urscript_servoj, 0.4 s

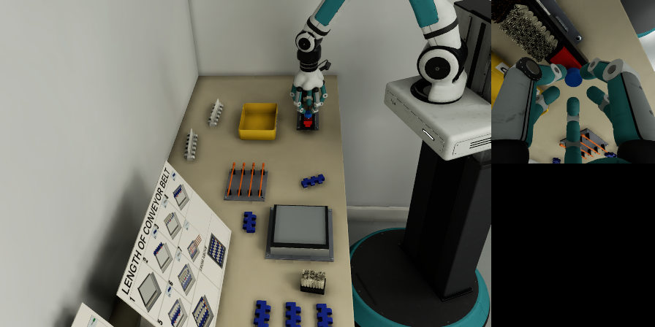R joints 47 21 128 0 32 -108, 336 -296 111, 0 0 -100, 48 88 0, 37, tips 0 -27 147, 26 -8 147, 16 22 146, -16 21 146, -25 -8 146. Torso joints 764. Base. Camera 942 1064 1056, -20 -75 -62, -95 31 -6
servoj([0.8200, 0.3582, 2.2333, -0.0037, 0.5501, -1.8919])
rq_move(195)
set_thumb([0.000, -0.027, 0.147])
set_index([0.026, -0.008, 0.147])
set_middle([0.016, 0.022, 0.146])
set_ring([-0.016, 0.021, 0.146])
set_little([-0.025, -0.008, 0.146])
set_torso([0.764])
set_base([0.000, 0.000, 0.0000])

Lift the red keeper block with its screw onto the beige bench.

servoj([0.8303, 0.3551, 2.2244, -0.0024, 0.5641, -1.0933])
rq_move(187)
set_thumb([0.000, -0.029, 0.147])
set_index([0.028, -0.009, 0.147])
set_middle([0.017, 0.023, 0.146])
set_ring([-0.016, 0.023, 0.146])
set_little([-0.027, -0.009, 0.146])
set_base([0.000, 0.000, 0.0002])
